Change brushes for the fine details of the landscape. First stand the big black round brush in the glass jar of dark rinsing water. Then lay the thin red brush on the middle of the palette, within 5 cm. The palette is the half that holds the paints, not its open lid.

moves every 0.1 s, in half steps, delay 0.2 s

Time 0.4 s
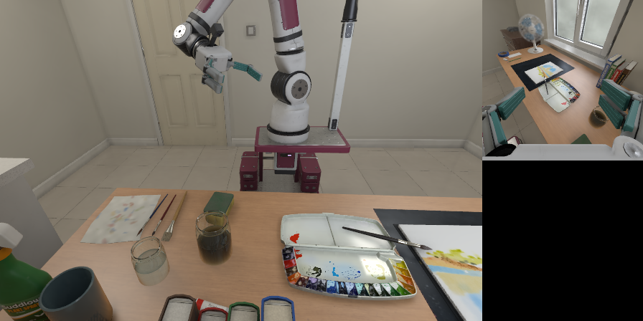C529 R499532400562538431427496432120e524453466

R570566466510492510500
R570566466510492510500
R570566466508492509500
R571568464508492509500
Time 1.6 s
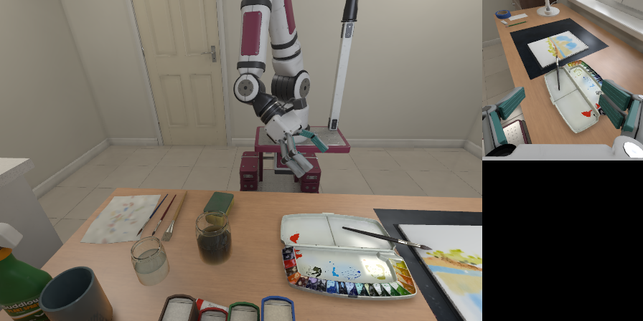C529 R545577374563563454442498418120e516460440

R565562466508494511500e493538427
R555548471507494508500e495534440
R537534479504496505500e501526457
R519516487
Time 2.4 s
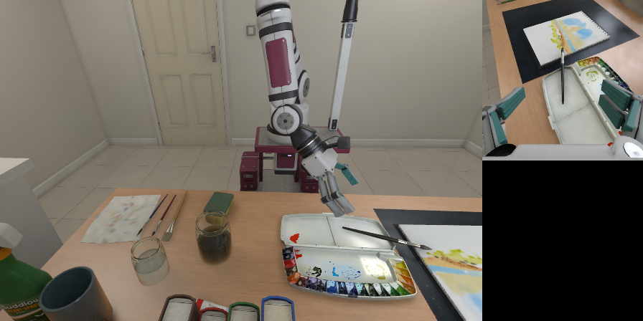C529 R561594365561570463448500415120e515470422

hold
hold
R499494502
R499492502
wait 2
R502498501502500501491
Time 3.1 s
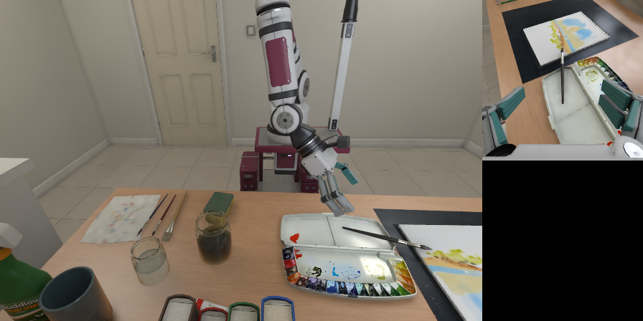C529 R561593365560570463447500415120e515470422

R504502500503500506500
R508508498505498512469
R516518493512498520500
R520528488518500526462
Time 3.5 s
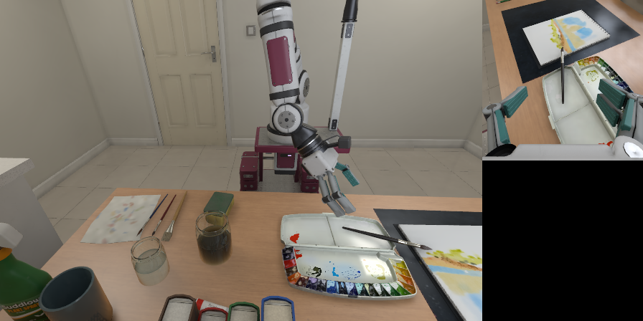C529 R561594365558573464448500415108e517469422

R524530486517500530500
R524530486518498533463
R522528485517498530500e607506473
R521528487516500529477e609512477
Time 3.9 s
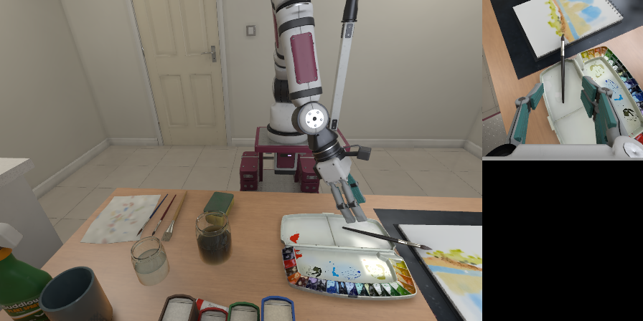C529 R566601362543587475449500414060e531470416

R518528489513500526500e606518479
R516530493511500522500e592522483
R508530498507500516500e556524481
R502528501e521520480
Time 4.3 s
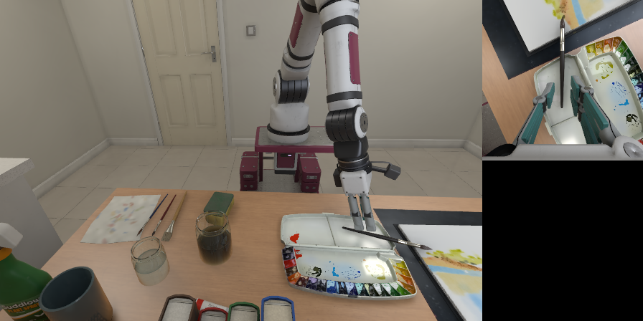C529 R570608359525596485449500414029e552474411

R499520502
R499512502
R499504502
hold
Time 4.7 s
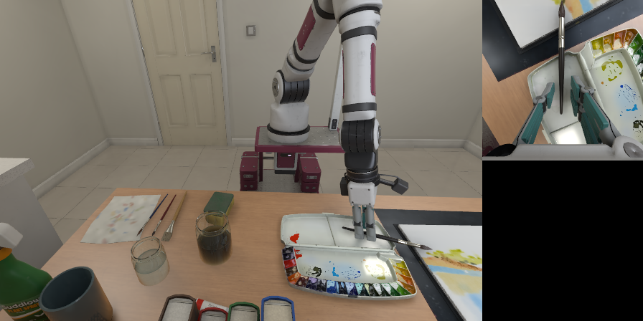C529 R571614358521597488449500414029e554477408

R501498503
hold
R501498503500500500471
R501496503
R499492502
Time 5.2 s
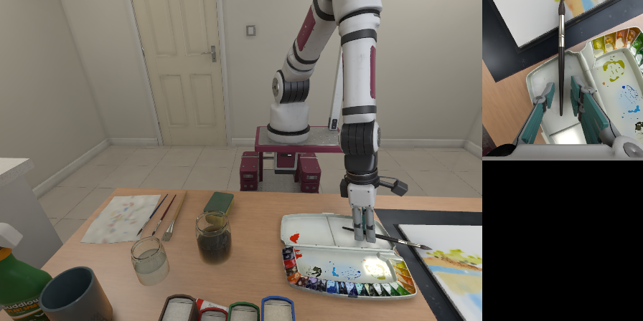C529 R571614358520597487449499414029e555477408

hold
hold
hold
hold
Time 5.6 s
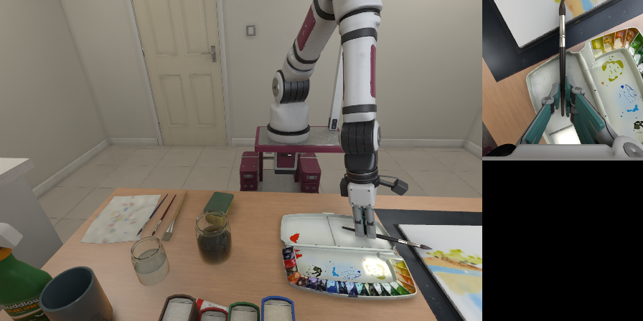C529 R571614358520597488449500414008e555477408

hold
R501484503
R499472502
R490456501501498503500
R477446501500494509500
R461442501498490515500
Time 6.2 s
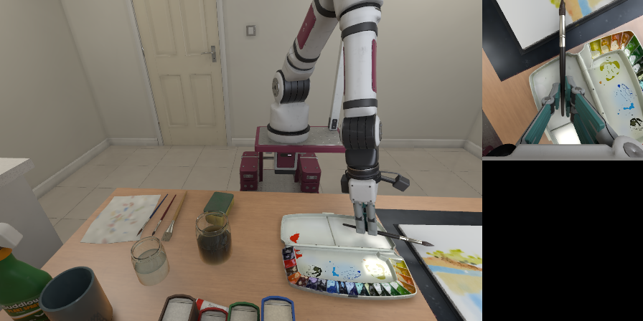C529 R570609358520597488450499413008e556474412

R444450501499486522500
R431450500499482527500
R426452502498480531500
R423452503498478533500
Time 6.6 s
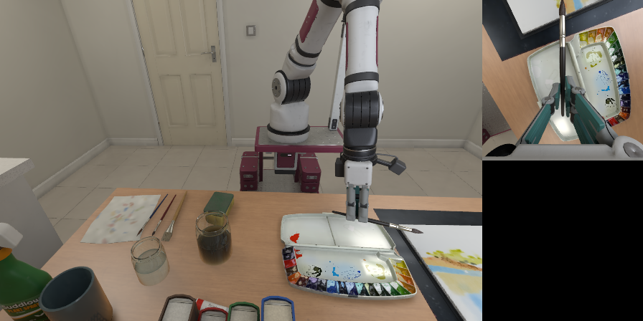C529 R559598358507599488459492409008e561468421

R424452501498478533500
R426452502498480531500
R427454500498480531500
R425454499498480531500
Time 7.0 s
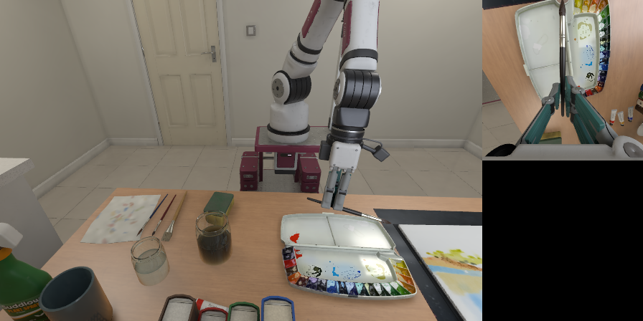C529 R543588359486598486477483404008e564465428

R425452499498480531500
R424450501498480533500
R426452502498480533500
R425450499498478531500
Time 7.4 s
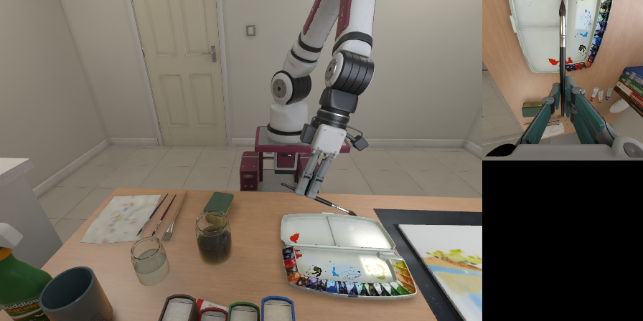C529 R529579359470594482493479402008e566464432

R425450499498478531500
R424452501498480533500
R427452500498480533500
R431454500498480531500
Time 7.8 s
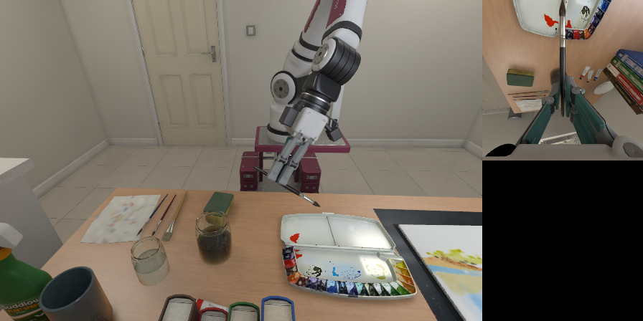C529 R511568359450583474516479403008e570462437

R436456500499482527500
R452466500498488520500e519508499
R469478501498492515500e515508497
R483488502e514508496
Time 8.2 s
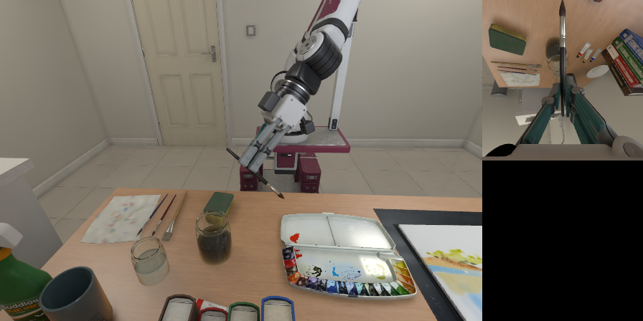C529 R498560359440572467531483407008e574463438

R495494502499498502500
hold
hold
R492492498500498504500
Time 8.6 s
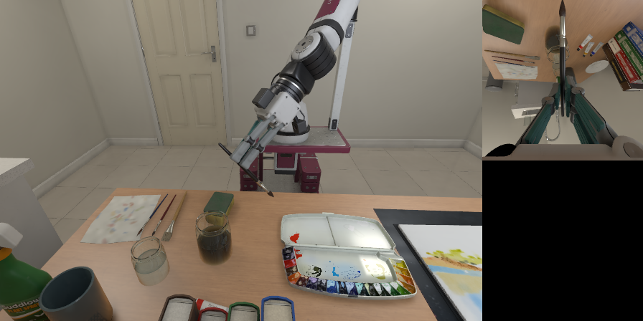C529 R495558359438570465534484407008e575464438

R480486491499492511500
R466480483498486520500
R453472478499482527500
R444468473497480530500
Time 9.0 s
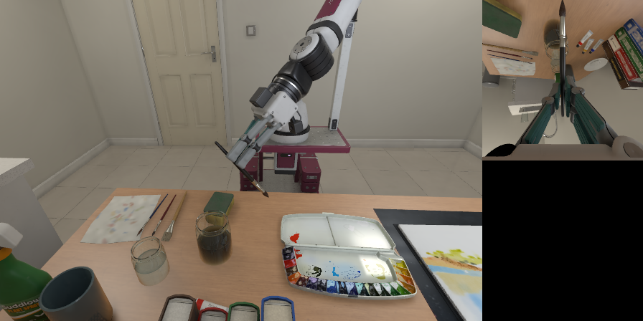C529 R491556356435565461540486409008e579467435

R440468473497480530500
R444478473498480529500
R450494474498484524500
R460524477497490517500
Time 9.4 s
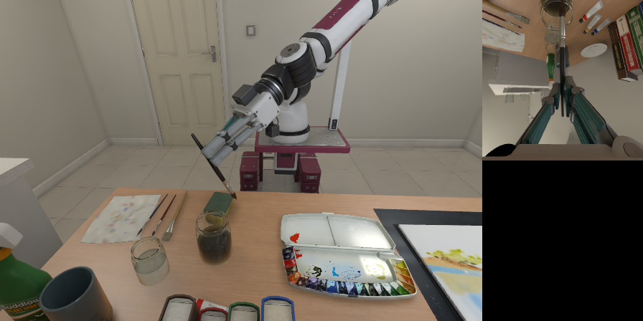C529 R479551350429550451555496417008e591483421

R470552483
R485572494498498503500e522606437
R498580503e523604451
R506584510e525602464
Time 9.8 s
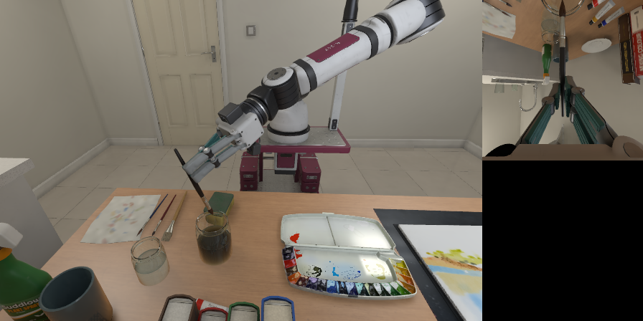C529 R473561346428544447559500419007e596505404

R508582509
R507570508
R503554506
R502534505e507542492
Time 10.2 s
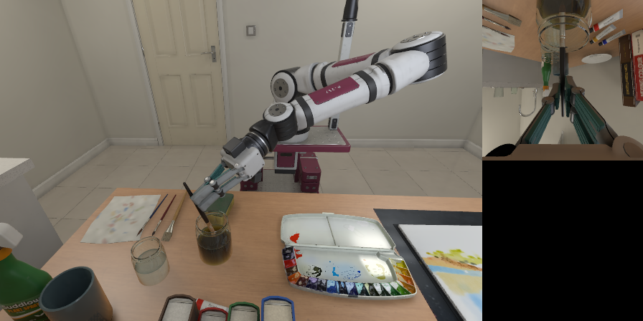C529 R475579347427543446559500420007e600525398

R501516503
R499504502
R499498502
hold
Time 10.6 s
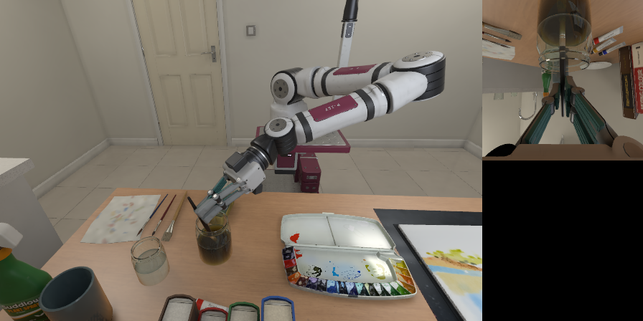C529 R475585348428543446559500420007e601531397

hold
R499496502500500500514
hold
hold
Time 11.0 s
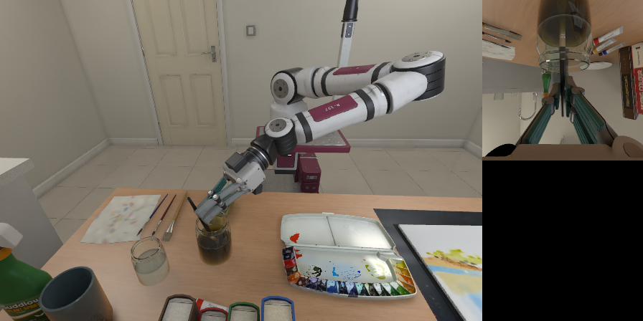C529 R475585347428543446559500420007e601531397

hold
hold
hold
R504490505
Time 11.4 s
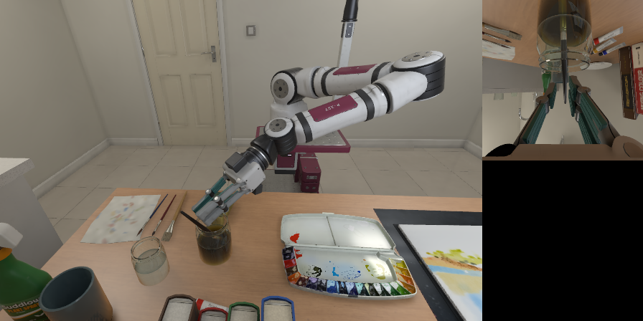C529 R475585347428543446559500420022e601531397

R509482512
R511474522503496499500
R506470531506490497500
R491474541510484494500
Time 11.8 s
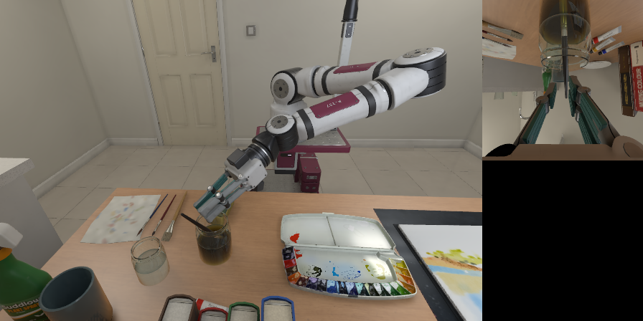C529 R476582350428544446560500420022e602527399

R476482546514478492500e448454478
R467490550515474490500
R461496554516472488500
R456502558518472489500
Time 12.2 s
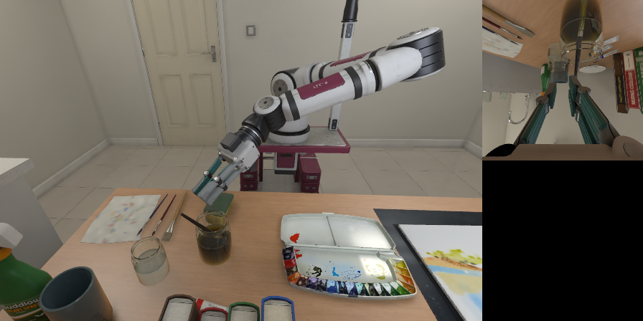C529 R473578359439553441572504431022e592517396

R451512559518472489500e380476456
R445520565516470488500e362490452
R440528570518470489500
R437530570518470489500
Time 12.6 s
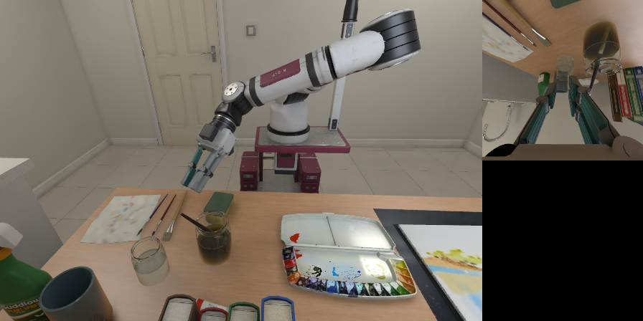C529 R463581372457565437585506448022e567510387

R442530566516470488500e352510481
R442528566516472488500e361520491
R442528566518472489500e367526501
R445526565517474491500
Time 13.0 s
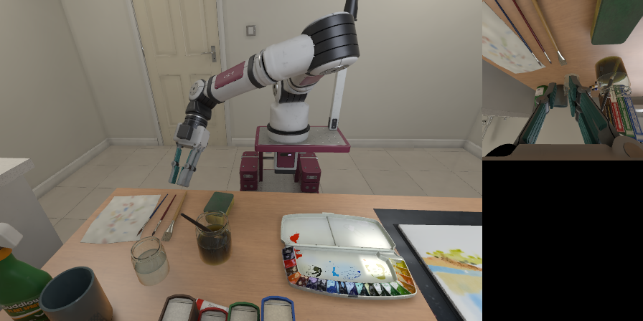C529 R449589387477576439595504469022e535512383

R451524559514476492500
R463516546510482494500
R477510528506488497500
R490502513504494497500
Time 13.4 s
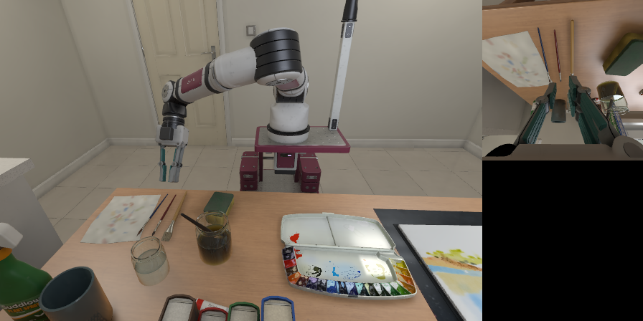C529 R439594399492583444599500486022e512517385

hold
R502496501
hold
hold
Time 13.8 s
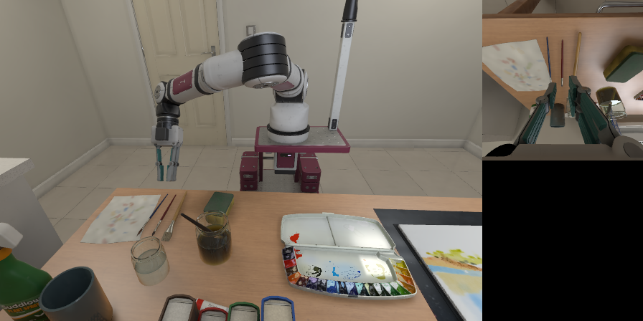C529 R438595400495584446599499489022e509517386

hold
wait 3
R502500497504500500500e512512491
R502506492512500500500
R500516484519500499500
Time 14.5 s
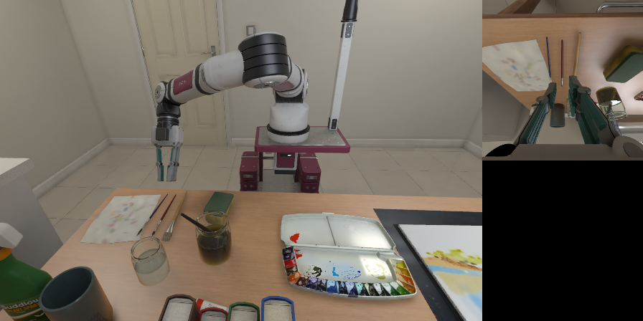C529 R438595400494584447599500489022e510518385

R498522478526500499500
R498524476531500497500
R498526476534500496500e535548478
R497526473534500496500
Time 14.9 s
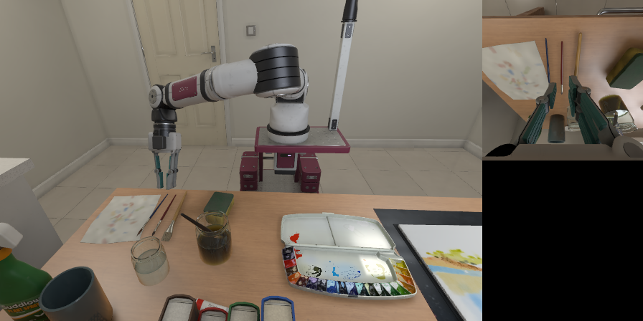C529 R437600395496593464599500489022e517524381

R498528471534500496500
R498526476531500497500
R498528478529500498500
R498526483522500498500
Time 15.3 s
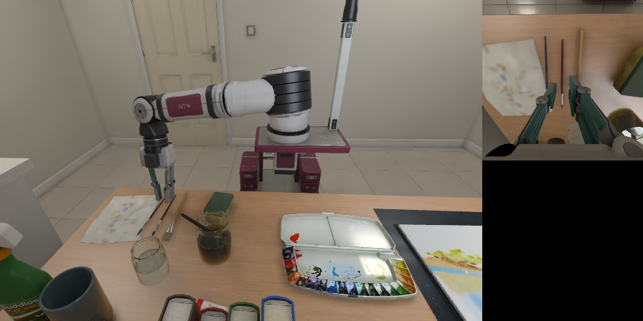C529 R437607389499599488599500489022e522534378

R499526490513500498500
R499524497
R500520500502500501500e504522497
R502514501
